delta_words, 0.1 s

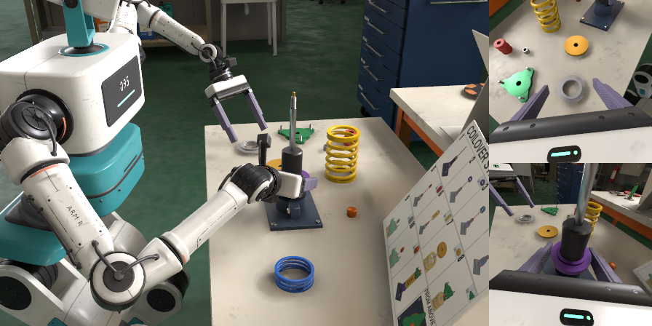R 106 594 1055, 41 42 81, 89 0 -45, 89. L 1 617 1381, 42 79 -44, -72 0 -69, 112. Base. Camera 670, -1 46 89, 100 2 0

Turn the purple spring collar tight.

R left 13 near 22 tipaway 0 close 1 B500500500
